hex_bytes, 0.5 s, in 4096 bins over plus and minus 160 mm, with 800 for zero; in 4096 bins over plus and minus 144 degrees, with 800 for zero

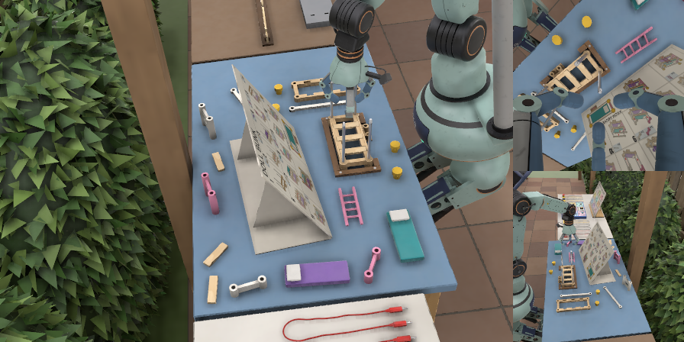R 132 941 1125, -2 100 2, -89 -1 -46, 44, tips 0 -30 133, 26 15 132, -26 15 133. Base. Camera 1164, -7 71 70, 100 10 0

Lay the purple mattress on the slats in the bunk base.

C8EBA489D80C8079CEB07800800800800800800800800800800800800
